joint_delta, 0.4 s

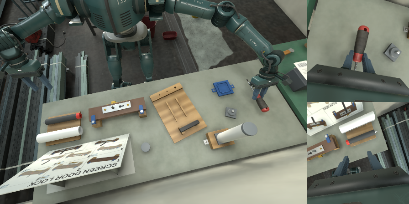R joints 62 65 -37 118 -101 103 42, 443 -318 218, 34 4 -94, 2 -100 -4, 56. L joints 77 73 -90 38 -67 54 -33, 487 726 60, 48 8 -87, 16 -99 -1, 27. Torso joints 322. Base. Camera 765 180 740, -39 -1 -92, 5 100 -3

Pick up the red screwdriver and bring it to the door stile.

R526365498431597468262500 L596615498785409553556473 B500500500
